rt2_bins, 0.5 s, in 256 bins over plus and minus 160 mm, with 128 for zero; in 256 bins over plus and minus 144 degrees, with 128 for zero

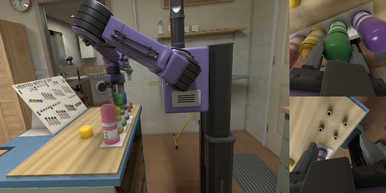R 381 -281 211, 0 0 -100, -72 -69 0, 94. L 357 3 156, 0 0 -100, -51 -86 0, 57. Base. Camera 137 784 344, 10 -97 -23, -99 -8 -8

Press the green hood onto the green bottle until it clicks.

0 128 128 128 128 128 128 0 128 128 118 128 128 128 129 128 128 128
